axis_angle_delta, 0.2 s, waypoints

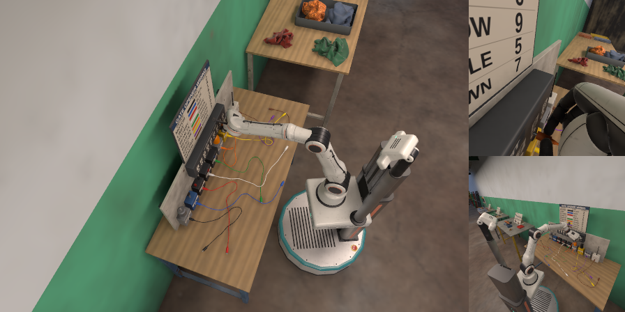R 648 -396 248, 38 -14 -92, -33 -94 0, 0, tips 24 52 154, 26 80 157, 9 64 88, -15 61 79, -31 60 72. Base. Camera 560 721 1819, 2 -50 -87, -100 5 -5

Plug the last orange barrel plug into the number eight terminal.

position: 0.3 0.0 0.2; thumb: 0.3 1.5 -0.7; index: 0.3 -1.5 -0.9; middle: 0.0 0.0 0.0; ring: 0.0 0.0 0.1; little: 0.1 0.0 0.0
base: 0.0 0.0 0.0
